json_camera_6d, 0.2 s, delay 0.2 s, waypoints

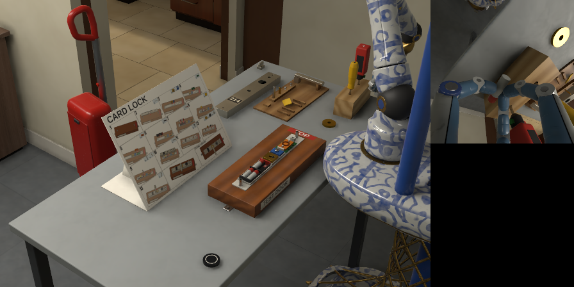R 573 -190 2166, -30 72 63, -88 -46 10, 9, tips 0 -18 133, 7 6 133, -7 6 133. Base. Camera 1151, 0 -83 -56
{"arm": {"position": [0.573, -0.190, 2.166], "rotation": [-0.359, 0.527, -0.771, -0.884, -0.458, 0.099], "gripper": 0.009, "thumb": [0.000, -0.018, 0.133], "index": [0.007, 0.006, 0.133], "middle": [-0.007, 0.006, 0.133]}, "base": [0.000, 0.000, 0.000]}

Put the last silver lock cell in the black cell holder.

{"arm": {"position": [0.564, -0.269, 2.101], "rotation": [-0.357, 0.524, -0.773, -0.888, -0.448, 0.106], "gripper": 0.000, "thumb": [0.000, -0.012, 0.129], "index": [0.001, 0.000, 0.127], "middle": [0.000, 0.000, 0.127]}, "base": [0.000, 0.000, 0.000]}
